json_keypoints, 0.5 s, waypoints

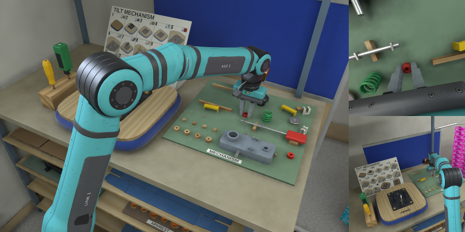R 397 -712 25, 0 0 -100, 70 72 0, 20. Base. Camera -415 -235 739, 76 -18 -63, -25 -97 -1
{"arm": {"points": [397.1, -711.9, 145.0, 383.3, -726.2, 24.9, 411.4, -697.4, 25.0]}, "base": [0.0, 0.0, 0.000]}

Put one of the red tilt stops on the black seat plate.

{"arm": {"points": [413.3, -656.4, 181.1, 400.2, -669.9, 61.0, 426.6, -642.8, 61.1]}, "base": [0.1, 0.0, 0.000]}
